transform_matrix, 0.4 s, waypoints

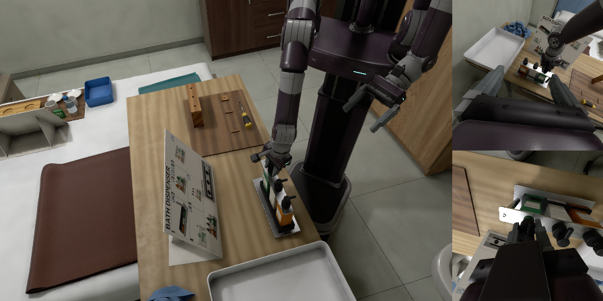R 490 -73 170, -6 -16 -99, 37 91 -17, 31. L 371 139 424, 75 -37 -55, -44 -90 0, 94. Base. Camera 1105 194 1062, -52 -39 -76, -54 84 -7
right matrix: -0.927 0.369 -0.061 0.490 0.374 0.914 -0.157 -0.073 -0.002 -0.168 -0.986 0.170; gripper: 0.031
left matrix: 0.493 -0.437 0.752 0.371 -0.238 -0.899 -0.367 0.139 0.837 0.002 -0.547 0.424; gripper: 0.094
base: 0.000 0.000 0.000

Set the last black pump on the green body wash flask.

right matrix: -0.927 0.369 -0.062 0.491 0.374 0.914 -0.157 -0.073 -0.002 -0.169 -0.986 0.167; gripper: 0.021
left matrix: 0.493 -0.437 0.752 0.371 -0.238 -0.899 -0.367 0.139 0.837 0.002 -0.548 0.424
